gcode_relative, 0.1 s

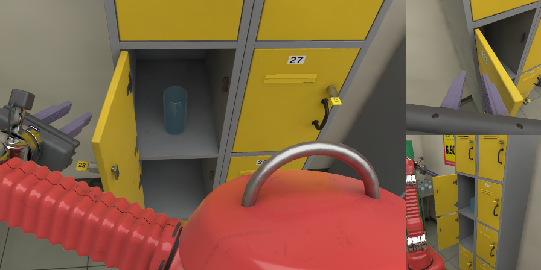R 459 408 834, 81 -28 -51, -45 -85 -26, 32. Camera -52 247 1410, 61 -11 -78, -9 -99 7

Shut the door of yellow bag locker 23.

G91 G1 X-5.8 Y-9.0 Z-7.7 A0.4 B0.5 C-1.5 S32.4
